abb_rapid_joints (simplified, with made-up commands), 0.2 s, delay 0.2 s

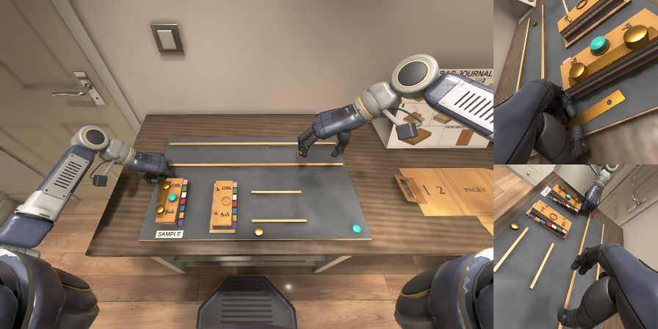R joints 63 97 -90 94 128 -69 -60, 442 -196 1068, 0 0 -100, 8 100 0, 63, tips 15 8 124, 24 85 125, 6 86 125, -10 40 66, -22 39 59. L joints 68 57 -80 78 92 -83 -77, 455 286 894, 0 0 -100, -15 99 0, 5, tips 17 -32 107, 18 -60 108, 6 -43 74, -10 -41 66, -21 -39 60. Torso joints 627. Base. Head 0 54. Camera 106 -1 1478, 59 0 -81, 0 -100 0
T_ROB_R: MoveAbsJ [62.6,96.6,-90.1,94.2,127.9,-68.5,-60.0], v10, fine, tool0;
T_ROB_R: g_MoveTo 62.6;
T_ROB_R: Set_thumb [14.8,7.8,124.2];
T_ROB_R: Set_index [23.9,85.3,125.2];
T_ROB_R: Set_middle [6.2,85.6,125.3];
T_ROB_R: Set_ring [-9.7,40.0,65.9];
T_ROB_R: Set_little [-21.7,39.3,59.3];
T_ROB_L: MoveAbsJ [68.2,56.9,-79.6,77.8,91.5,-82.6,-77.3], v10, fine, tool0;
T_ROB_L: g_MoveTo 4.8;
T_ROB_L: Set_thumb [17.4,-31.9,107.2];
T_ROB_L: Set_index [18.0,-59.9,108.3];
T_ROB_L: Set_middle [6.2,-43.5,74.0];
T_ROB_L: Set_ring [-9.6,-40.5,66.0];
T_ROB_L: Set_little [-21.2,-39.5,59.6];
Set_torso [626.9];
Set_base [0.0,0.0,0.0];
Set_head [0.0,54.1];

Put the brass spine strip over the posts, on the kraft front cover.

T_ROB_R: g_MoveTo 62.9;
T_ROB_R: Set_thumb [15.0,7.8,124.2];
T_ROB_R: Set_index [23.8,85.5,125.2];
T_ROB_R: Set_middle [6.2,85.8,125.3];
T_ROB_R: Set_ring [-9.8,40.5,65.4];
T_ROB_R: Set_little [-21.5,38.9,59.2];
T_ROB_L: MoveAbsJ [68.2,56.8,-79.7,77.6,91.4,-82.5,-77.5], v10, fine, tool0;
T_ROB_L: g_MoveTo 0.0;
T_ROB_L: Set_thumb [17.9,-37.9,103.4];
T_ROB_L: Set_index [19.4,-54.0,104.4];
T_ROB_L: Set_middle [6.3,-43.5,69.8];
T_ROB_L: Set_ring [-9.6,-40.5,61.8];
T_ROB_L: Set_little [-20.3,-39.5,55.5];
Set_base [0.1,0.1,0.0];
